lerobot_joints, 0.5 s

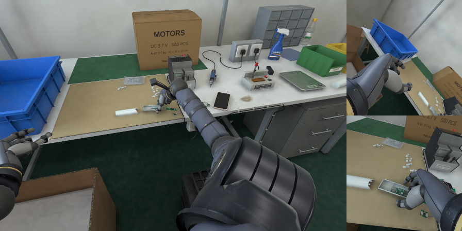R joints 13 44 22 74 35 -61 37, 540 -649 24, 35 23 -91, 55 -84 -1, 36, tips 15 11 124, 15 81 125, 7 44 74, -10 41 63, -22 39 58. L joints 58 10 -72 84 -6 -33 147, 634 -181 191, 24 -95 -18, -97 -24 0, 32, tips 15 -15 124, 15 -79 126, 6 -44 74, -10 -40 66, -21 -39 59. Torso joints 607. Camera 95 -73 578, 40 -65 -65, -85 -53 0
{"right_j1.pos": 12.8, "right_j2.pos": 44.3, "right_j3.pos": 22.0, "right_j4.pos": 73.5, "right_j5.pos": 34.7, "right_j6.pos": -60.8, "right_j7.pos": 37.4, "right_grip.pos": 38, "right_thumb_x.pos": 15.0, "right_thumb_y.pos": 11.2, "right_thumb_z.pos": 124.3, "right_index_x.pos": 15.0, "right_index_y.pos": 81.4, "right_index_z.pos": 125.4, "right_middle_x.pos": 6.5, "right_middle_y.pos": 43.6, "right_middle_z.pos": 73.6, "right_ring_x.pos": -10.1, "right_ring_y.pos": 40.5, "right_ring_z.pos": 63.2, "right_little_x.pos": -21.7, "right_little_y.pos": 39.0, "right_little_z.pos": 57.8, "left_j1.pos": 57.8, "left_j2.pos": 9.5, "left_j3.pos": -72.4, "left_j4.pos": 84.0, "left_j5.pos": -5.6, "left_j6.pos": -32.6, "left_j7.pos": 146.7, "left_grip.pos": 33, "left_thumb_x.pos": 15.0, "left_thumb_y.pos": -14.6, "left_thumb_z.pos": 124.2, "left_index_x.pos": 14.6, "left_index_y.pos": -79.1, "left_index_z.pos": 125.6, "left_middle_x.pos": 6.4, "left_middle_y.pos": -43.6, "left_middle_z.pos": 74.2, "left_ring_x.pos": -9.9, "left_ring_y.pos": -39.9, "left_ring_z.pos": 66.1, "left_little_x.pos": -21.0, "left_little_y.pos": -39.4, "left_little_z.pos": 59.4, "t1.pos": 607.3}

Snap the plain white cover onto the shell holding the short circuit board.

{"right_j1.pos": 12.7, "right_j2.pos": 47.4, "right_j3.pos": 24.2, "right_j4.pos": 77.6, "right_j5.pos": 36.6, "right_j6.pos": -66.6, "right_j7.pos": 38.2, "right_grip.pos": 33, "right_thumb_x.pos": 14.9, "right_thumb_y.pos": 14.1, "right_thumb_z.pos": 124.3, "right_index_x.pos": 15.2, "right_index_y.pos": 79.5, "right_index_z.pos": 125.4, "right_middle_x.pos": 6.5, "right_middle_y.pos": 43.6, "right_middle_z.pos": 74.9, "right_ring_x.pos": -10.1, "right_ring_y.pos": 40.6, "right_ring_z.pos": 65.1, "right_little_x.pos": -21.3, "right_little_y.pos": 39.0, "right_little_z.pos": 59.8, "left_j1.pos": 57.8, "left_j2.pos": 9.5, "left_j3.pos": -72.4, "left_j4.pos": 84.0, "left_j5.pos": -5.6, "left_j6.pos": -32.6, "left_j7.pos": 146.7, "left_grip.pos": 33, "left_thumb_x.pos": 15.0, "left_thumb_y.pos": -14.3, "left_thumb_z.pos": 124.2, "left_index_x.pos": 14.7, "left_index_y.pos": -79.9, "left_index_z.pos": 124.9, "left_middle_x.pos": 6.4, "left_middle_y.pos": -43.6, "left_middle_z.pos": 73.5, "left_ring_x.pos": -9.9, "left_ring_y.pos": -40.1, "left_ring_z.pos": 65.4, "left_little_x.pos": -21.1, "left_little_y.pos": -39.3, "left_little_z.pos": 59.2, "t1.pos": 607.3}
